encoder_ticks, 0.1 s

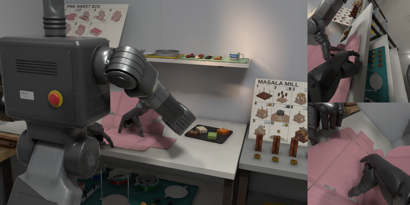R joints 46 19 -55 78 72 -68 -50, 469 -15 12, 5 0 -100, 2 100 0, 73, tips 15 -13 122, 15 107 123, 6 44 74, -10 40 66, -21 39 59. L joints 19 45 -67 130 11 -53 19, 286 55 1, 24 -2 -97, -52 84 -15, 0, tips 32 -78 94, 30 -110 121, 5 -40 64, -10 -37 59, -22 -38 54. Torso joints 372. Base. Camera -773 -611 536, 90 35 -26, 37 -93 2
2575,2267,1427,2935,2869,1270,1475,73,15,-13,122,15,107,123,6,44,74,-10,40,66,-21,39,59,2267,2557,1291,3531,2170,1444,2262,0,32,-78,94,30,-110,121,5,-40,64,-10,-37,59,-22,-38,54,372,0,0,2048

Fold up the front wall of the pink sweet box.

2569,2264,1423,2924,2866,1276,1467,58,15,-8,124,16,105,124,6,44,74,-10,40,65,-21,39,59,2188,2550,1301,3528,1983,1485,2283,0,32,-78,94,24,-109,122,5,-40,64,-10,-37,60,-22,-38,54,371,0,0,2048
